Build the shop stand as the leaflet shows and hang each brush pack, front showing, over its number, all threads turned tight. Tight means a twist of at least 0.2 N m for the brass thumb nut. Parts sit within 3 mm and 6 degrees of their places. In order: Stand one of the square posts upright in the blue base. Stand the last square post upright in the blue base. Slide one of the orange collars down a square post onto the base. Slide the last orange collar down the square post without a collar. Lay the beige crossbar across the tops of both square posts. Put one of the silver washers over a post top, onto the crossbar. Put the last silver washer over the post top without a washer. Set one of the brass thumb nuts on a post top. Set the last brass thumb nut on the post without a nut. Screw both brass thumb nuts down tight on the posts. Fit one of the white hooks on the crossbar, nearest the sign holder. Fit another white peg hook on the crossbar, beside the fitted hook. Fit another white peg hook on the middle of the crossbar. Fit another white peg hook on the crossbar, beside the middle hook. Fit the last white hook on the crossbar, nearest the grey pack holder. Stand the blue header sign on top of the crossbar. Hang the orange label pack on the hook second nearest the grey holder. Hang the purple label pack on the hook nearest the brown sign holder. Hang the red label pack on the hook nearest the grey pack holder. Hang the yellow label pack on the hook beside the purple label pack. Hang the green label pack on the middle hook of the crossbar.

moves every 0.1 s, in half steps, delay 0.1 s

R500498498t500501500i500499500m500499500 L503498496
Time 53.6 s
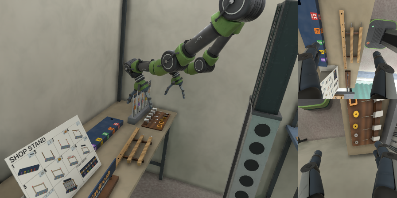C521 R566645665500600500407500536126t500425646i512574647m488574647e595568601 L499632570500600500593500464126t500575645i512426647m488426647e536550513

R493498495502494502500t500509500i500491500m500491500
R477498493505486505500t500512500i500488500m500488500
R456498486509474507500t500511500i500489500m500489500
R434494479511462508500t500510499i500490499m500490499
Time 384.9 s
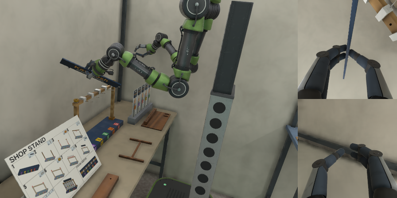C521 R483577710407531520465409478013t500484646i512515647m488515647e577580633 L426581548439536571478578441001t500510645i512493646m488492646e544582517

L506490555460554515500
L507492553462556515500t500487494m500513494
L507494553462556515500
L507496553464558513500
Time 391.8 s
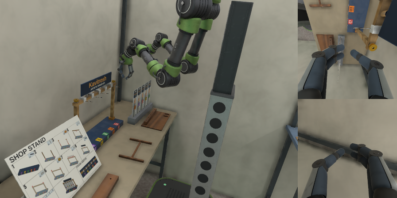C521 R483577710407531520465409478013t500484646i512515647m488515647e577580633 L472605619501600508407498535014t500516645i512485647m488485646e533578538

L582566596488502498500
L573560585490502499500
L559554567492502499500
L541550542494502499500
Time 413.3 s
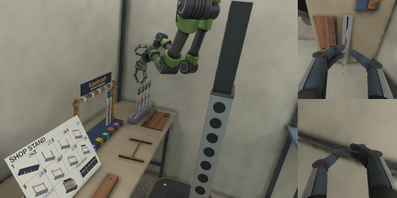C521 R484577711407531520465409478013t500484646i512515647m488515647e577580633 L496622656500600499407500537013t500515646i512485647m488485647e535567565

L504514501
hold
hold
hold
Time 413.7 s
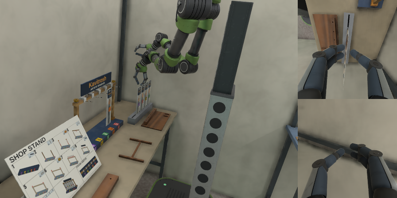C521 R484577710407531520465409478013t500484646i512515647m488515647e577580633 L496625657501600499407502537013t500515646i512485647m488485647e535566567

L503512496
L501526496
L501538496
L501538496
L500526498
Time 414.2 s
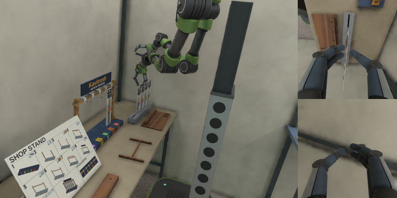C521 R484577710407531520465409478013t500484646i512515647m488515647e577580633 L496629656501600499407502537013t500515646i512485647m488485647e534566567

hold
hold
Lt500496500i500505500m500505500
Lt500495500i500506500m500506500
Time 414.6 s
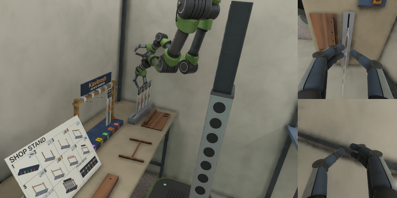C521 R484577710407531520465409478013t500484646i512515647m488515647e577580633 L496632657501600499407502537013t500515646i512485647m488485647e534566567

Lt500495500i500506500
Lt500495500i500506500m500506500
Lt500495500i500506500m500506500
Lt500497500i500502500m500503500
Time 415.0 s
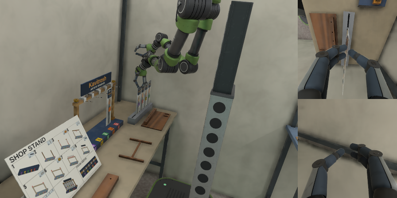C521 R484577710407531520465409478013t500484646i512515647m488515647e577580633 L496632657501600500407501537002t500510646i512491647m488491647e534566567

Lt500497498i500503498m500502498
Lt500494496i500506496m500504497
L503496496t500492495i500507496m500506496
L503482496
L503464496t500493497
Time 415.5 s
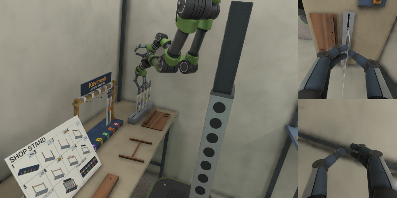C521 R484577710407531520465409478013t500484646i512515647m488515647e577580633 L496632657501600500407501537000t500508645i512494646m488493646e534566567

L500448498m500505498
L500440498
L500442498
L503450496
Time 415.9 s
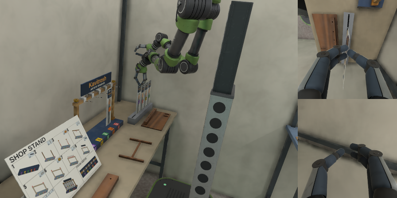C521 R484577710407531520465409478013t500484646i512515647m488515647e577580633 L496625657501600500407501537000t500506644i512495645m488495645e535566566

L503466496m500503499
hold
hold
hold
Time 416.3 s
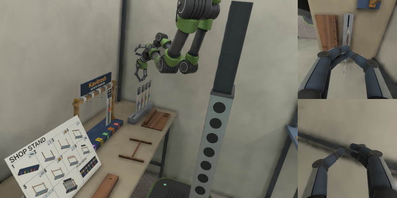C521 R484577710407531520465409478013t500484646i512515647m488515647e577580633 L496619656501600500407501537000t500505643i512496645m488496645e535566566

hold
L500498498500502500500t500500499i500500499m500499500
Lt500507501i500493501m500493501
L500500498t500512502i500488501m500489501
L498512498i500489502
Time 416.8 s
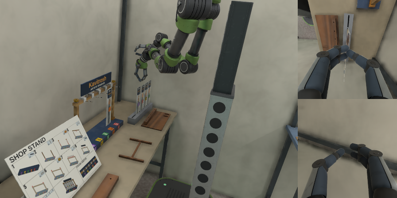C521 R484577710407531520465409478013t500484646i512515647m488515647e577580633 L496618657501600499407502538000t500508643i512493645m488493645e534566567

L496526497498500498500m500493501
L496538497t500503501
L496540497
L496542497500500498500
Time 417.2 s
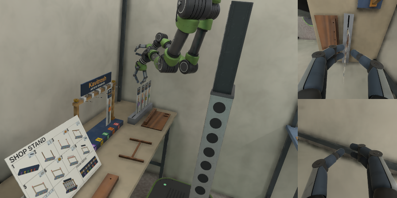C521 R484577710407531520465409478013t500484646i512515647m488515647e577580633 L496623657502600498407503538015t500517645i512485647m488485646e534566567

L496540497
L498538498500500498500
L498534498
L501524496
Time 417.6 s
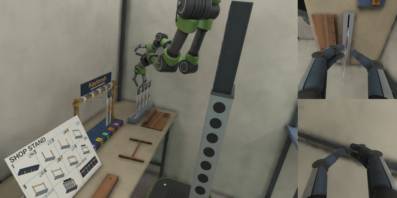C521 R484577710407531520465409478013t500484646i512515647m488515647e577580633 L495630657504600498407504538016t500517646i512484647m488484646e533565568

hold
hold
Lt500495500i500505500m500504500
Lm500505500
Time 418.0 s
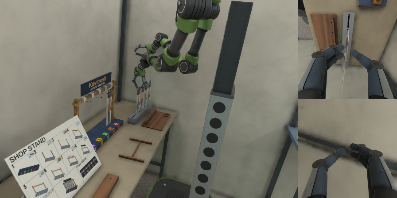C521 R484577710407531520465409478013t500484646i512515647m488515647e577580633 L495633657504600498407504538016t500517646i512484647m488484646e533565568

Lt500495500i500506500
Lt500494500i500506500m500505500
Lt500495500i500506500m500505500
Lt500494500i500506500m500505500
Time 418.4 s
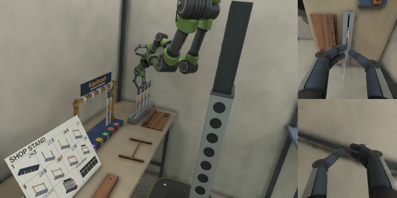C521 R484577710407531520465409478013t500484646i512515647m488515647e577580633 L495633657504600498407504538003t500510646i512491647m488490647e533565568

L500496498t500498500i500502500m500505500
L500482498t500497498i500503498m500501499
L500464498t500494497i500506497m500503498
L501448496t500491495i500508496m500505497
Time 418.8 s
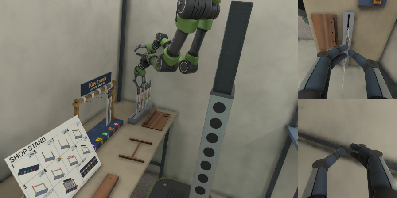C521 R484577710407531520465409478013t500484646i512515647m488515647e577580633 L495631657504600499407504538000t500509646i512493647m488492647e533565568

L503440496t500491496
L503442496
L502448498
L500466498
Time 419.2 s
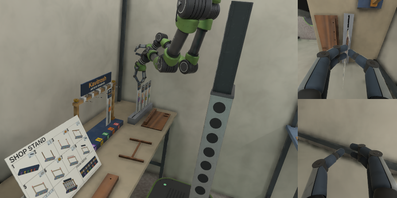C521 R484577710407531520465409478013t500484646i512515647m488515647e577580633 L495622657504600499407504538000t500508645i512493647m488493646e533566567

L500482498m500506498
hold
hold
hold
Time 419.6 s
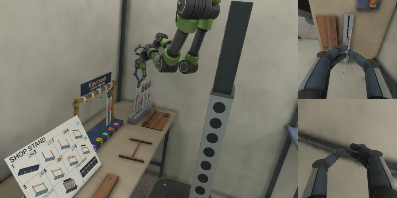C521 R484577710407531520465409478013t500484646i512515647m488515647e577580633 L495619657504600498407504538000t500507645i512493647m488492646e533565568

B498503500
B494511500
B487522500
B481534500
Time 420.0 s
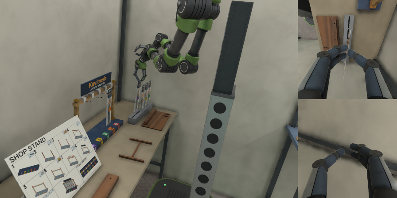C521 R484577709407531520465409479013t500484646i512515647m488515647e578580631 L495620655504600498407504538000t500507645i512493647m488492647e534565566

B475543500
B471551500
B468555500
B468557500
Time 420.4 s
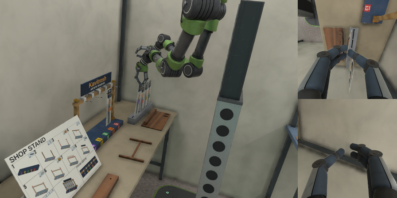C521 R487576685407531520465409478013t500484646i512515647m488515647e581580612 L499619631504600499407504538000t500507645i512493647m488492647e537566545

B469555500
B471551500
B474544500
B479536500
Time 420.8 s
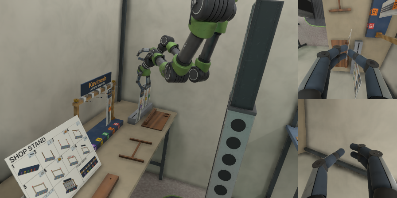C521 R491576660407531520465409478013t500484646i512515647m488515647e584580586 L502619606504600499407504538000t500507645i512493647m488492647e540565520

B486526500
B492514500
hold
L501502508
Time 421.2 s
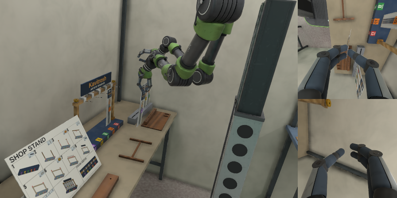C521 R493576648407531520465409478013t500484646i512515647m488515647e586580573 L504619594504600499407504538000t500507645i512493647m488492647e542565507

hold
hold
hold
hold
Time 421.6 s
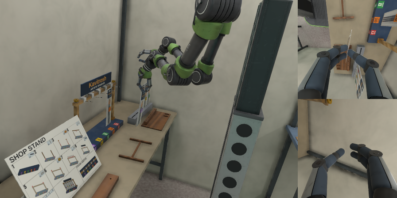C521 R492577651407531520465409478013t500484646i512515647m488515647e586580573 L504619597504600498407504538000t500507645i512493647m488492647e542565507

hold
Lt500493497m500507497
hold
hold
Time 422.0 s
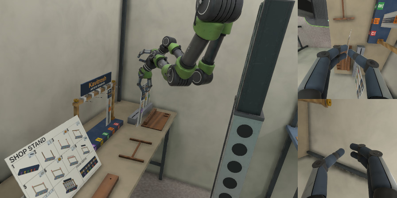C521 R493576649407531520465409478013t500484646i512515647m488515647e586580572 L504619595504600499407504538000t500508645i512493647m488492646e542565507

hold
hold
L489496480
L472496466
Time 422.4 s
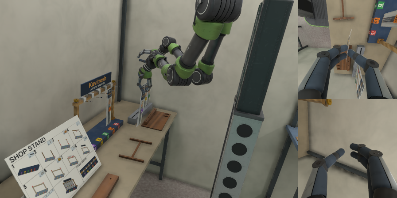C521 R493577650407531520465409478013t500484646i512515647m488515647e586580572 L504619596504600498407504538000t500508645i512493647m488493646e542565507

L451496445
L435496428
L421496412500498500500
L413494401
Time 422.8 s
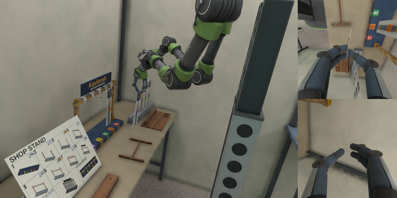C521 R493577650407531520465409478013t500484646i512515647m488515647e586580572 L495619587504600499407504538000t500508645i512493647m488493646e541568501

L410494395500498502500
L408492390500498502500
L408492390
L408492388
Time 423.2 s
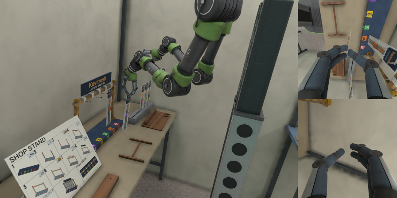C521 R493577649407531520465409478013t500484646i512515647m488515647e586580573 L480618569503600499407504536000t500508645i512493647m488493646e538573491

L410492389500498500500
L410492389
L412492389500496502500
L414490389
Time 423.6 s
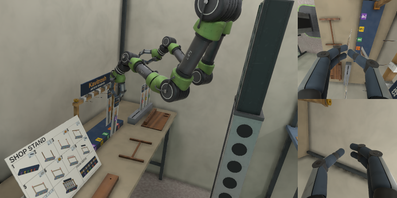C521 R493577650407531520465409478013t500484646i512515647m488515647e586580573 L464616551504600499407504535000t500508645i512493647m488493646e535575482

L421490396
L428492407
L437496433
L444498456
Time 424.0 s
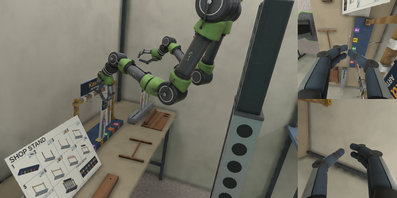C521 R493576649407531520465409478013t500484646i512515647m488515647e586580573 L450615534503600499406503534000t500508645i512493647m488493646e532576476

L452502481
L460504497500498500500
L473502502
L488500500
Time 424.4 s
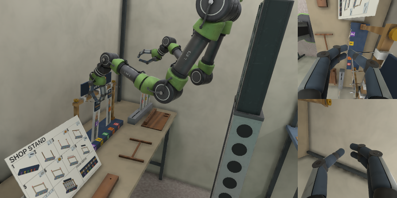C521 R493577649407531520465409478013t500484646i512515647m488515647e586580573 L442616531503600499406503534000t500508645i512493647m488493646e527575476

L498498498500500502500
hold
hold
hold
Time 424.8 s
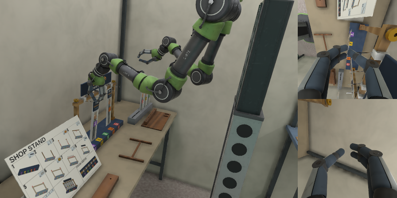C521 R493577649407531520465409478013t500484646i512515647m488515647e586580572 L441616531502600499406503534000t500508645i512493647m488493646e526574477

L495498507500500498500
L490498515499500496500
L486498516
L484500510
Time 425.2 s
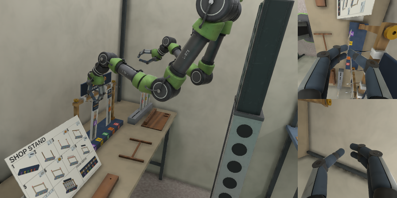C521 R493576649407531520465409478013t500484646i512515647m488515647e586580573 L440616532504600498406504534000t500508645i512493647m488493646e525573478

L485500506
L485502504
L488502502
L490502503
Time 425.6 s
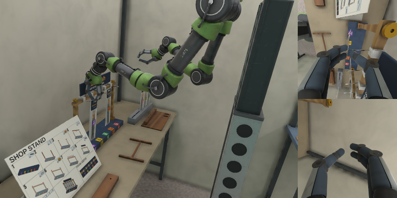C521 R493577649407531520465409478013t500484646i512515647m488515647e586580573 L437616534504600498406505534000t500507645i512493647m488493646e522572480

L492502501t500494498m500508496
L496502499
hold
hold
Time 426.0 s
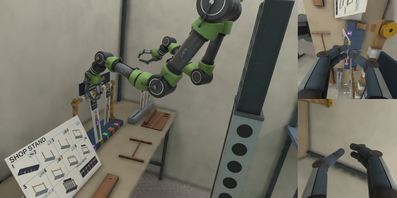C521 R493576649407531520465409478013t500484646i512515647m488515647e586580573 L436616534504600498406505534000t500507645i512493647m488493646e521571481

hold
hold
hold
L509500495
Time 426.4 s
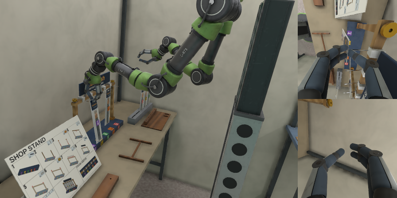C521 R493576649407531520465409478013t500484646i512515647m488515647e586580573 L436616534504600498406505534000t500507645i512493647m488493646e521571481

L517500492
L526498489
L528496488
L521496491
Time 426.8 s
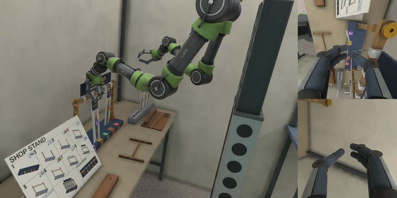C521 R492577650407531520465409478013t500484646i512515647m488515647e586580573 L438616533504600498406505534000t500508645i512493647m488493646e522572480

L513496494
hold
Lt500493497i500508497m500506498
hold
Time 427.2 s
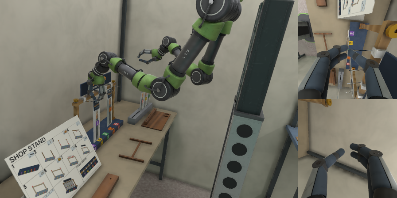C521 R493576649407531520465409478013t500484646i512515647m488515647e586580573 L440616533504600498406505534000t500508645i512493647m488493646e525573479

hold
hold
hold
hold
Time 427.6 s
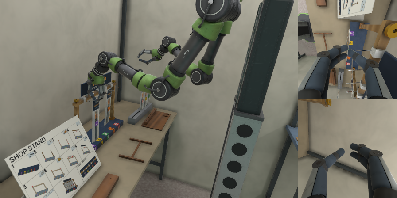C521 R492577649407531520465409478013t500484646i512515647m488515647e586580573 L440616533504600498406505534000t500508645i512494647m488493646e524573479

R502498498
hold
hold
hold
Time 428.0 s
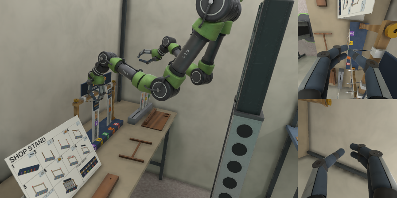C521 R493577650407531520465409478013t500484646i512515647m488515647e586580573 L440616533504600498406505534000t500508645i512494647m488493646e524573479

hold
hold
hold
hold
